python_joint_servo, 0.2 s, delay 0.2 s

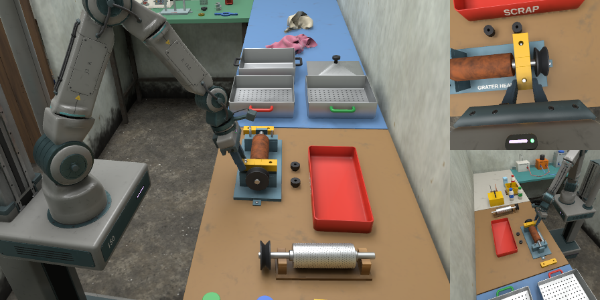R joints -53 24 -19 126 -11 14 42, 455 246 940, 34 3 -94, 8 -100 -1, 29. Torso joints 544. Camera 646 -730 1647, -20 81 -55, 98 20 -5
arm.servo_j([-0.925, 0.420, -0.329, 2.194, -0.191, 0.249, 0.742])
arm.gripper.move(0.029)
torso.move(0.544)

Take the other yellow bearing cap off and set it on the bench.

arm.servo_j([-0.884, 0.292, -0.335, 2.220, -0.201, 0.335, 0.677])
arm.gripper.move(0.000)
